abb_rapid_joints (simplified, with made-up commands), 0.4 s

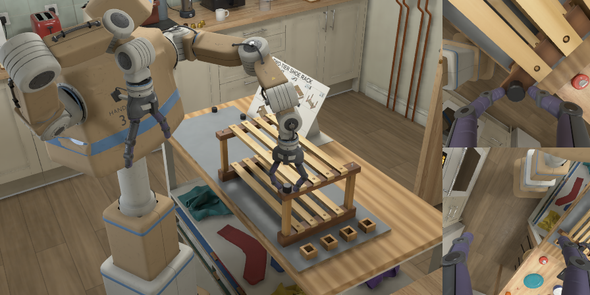R joints 145 28 -100 117 -83 50 88, 284 -202 526, 0 0 -100, 0 100 0, 126, tips 0 -74 146, 0 74 147. L joints 94 4 -113 55 -73 16 -23, 484 163 241, 0 0 -100, 97 25 0, 34, tips 0 26 146, 0 -25 146. Torso joints 750. Base. Camera 1010 -966 1161, -47 70 -53, 85 53 -5
T_ROB_R: MoveAbsJ [144.7,28.4,-99.6,117.1,-83.4,50.1,87.7], v10, fine, tool0;
T_ROB_R: g_MoveTo 126.1;
T_ROB_R: Set_thumb [0.0,-74.4,146.1];
T_ROB_R: Set_index [0.0,73.7,146.7];
T_ROB_L: MoveAbsJ [93.9,4.2,-113.0,55.0,-73.1,15.8,-23.0], v10, fine, tool0;
T_ROB_L: g_MoveTo 33.8;
T_ROB_L: Set_thumb [0.0,25.7,145.8];
T_ROB_L: Set_index [0.0,-24.7,146.1];
Set_torso [749.9];
Set_base [0.0,0.0,0.0];

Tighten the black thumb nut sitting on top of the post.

T_ROB_R: MoveAbsJ [144.5,28.4,-99.5,117.3,-83.3,50.0,87.8], v10, fine, tool0;
T_ROB_R: Set_index [0.0,73.6,146.8];
T_ROB_L: MoveAbsJ [93.9,3.9,-113.3,54.4,-73.2,16.2,27.7], v10, fine, tool0;
T_ROB_L: g_MoveTo 34.0;
T_ROB_L: Set_thumb [0.0,25.8,145.8];
T_ROB_L: Set_index [0.0,-24.8,146.1];
